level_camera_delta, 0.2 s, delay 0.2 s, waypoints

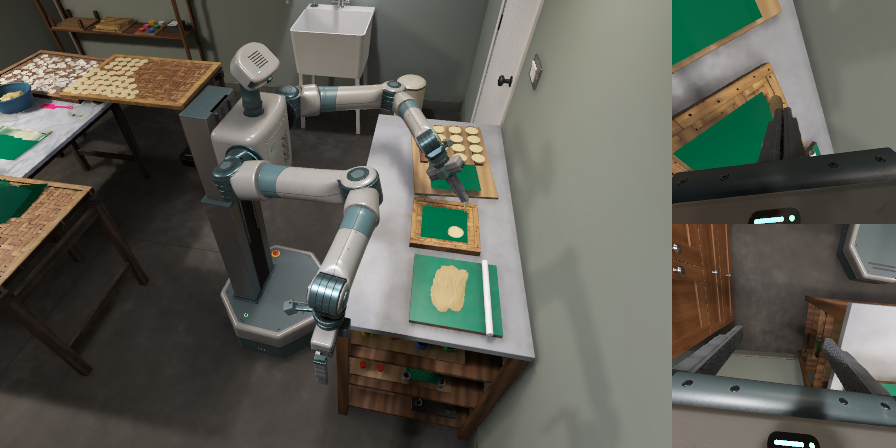R -26 922 439, 0 100 0, 26 0 96, 128. L 463 1004 1083, 58 75 -31, 66 -66 -36, 2. Base. Camera 1971, -1 72 69, 100 1 0

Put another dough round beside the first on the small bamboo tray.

R500500500500500500500 L475538480499504498502 B500500501
